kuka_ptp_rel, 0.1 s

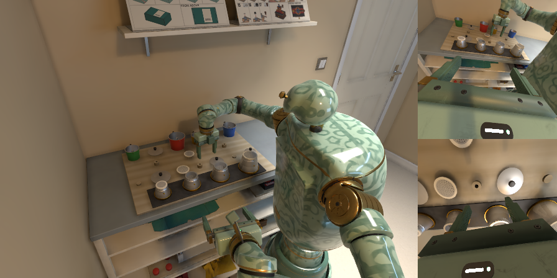R joints 80 66 -64 122 -136 126 -109, 418 -303 966, -1 1 -100, -88 -47 0, 75. L joints 36 78 -22 128 -57 55 -69, 401 181 1089, 16 -94 -32, -98 -17 2, 110. Torso joints 280. Base. Camera 487 629 1637, -7 -84 -53, -100 8 0

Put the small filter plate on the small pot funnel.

R: PTP_REL {A1 -0.32, A2 0.47, A3 -0.52, A4 -3.98, A5 0.16, A6 -1.88, A7 -3.35}
R: GRIP(71.2)
